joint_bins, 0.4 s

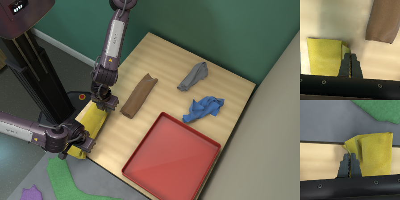R joints 10 28 -29 81 -62 -58 -10, 410 -206 858, 4 0 -100, -99 -13 -4, 2. L joints 58 8 -110 72 -56 -25 70, 381 -3 857, 4 0 -100, 99 12 4, 2. Torso joints 948. Base. Camera 817 -382 1957, -24 42 -88, 85 53 2

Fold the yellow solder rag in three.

107 146 122 156 150 134 127 0 123 132 124 149 131 105 141 0 128 128 128 128
